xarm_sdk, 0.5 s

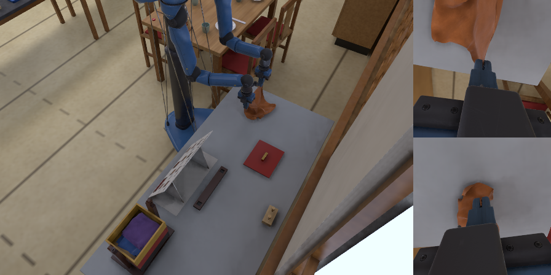R 466 -79 131, 5 9 -99, -100 0 -5, 2. L 454 132 142, 5 -9 -99, -100 -1 -5, 2. Base. Camera 957 -1233 1531, -33 48 -82, 83 56 0
right.set_servo_cartesian([466.5, -79.2, 131.3, -176.9, 4.9, -89.6])
right.set_gripper_position(19)
left.set_servo_cartesian([454.4, 131.9, 142.1, -177.2, -5.2, -89.6])
left.set_gripper_position(15)
base.move(0.0, 0.0, 0.0)

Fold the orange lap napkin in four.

right.set_servo_cartesian([450.3, -80.2, 117.6, -176.4, 4.9, -89.6])
right.set_gripper_position(0)
left.set_servo_cartesian([437.0, 133.3, 126.7, -176.4, -5.2, -89.3])
left.set_gripper_position(0)
base.move(0.1, 0.0, 0.0)
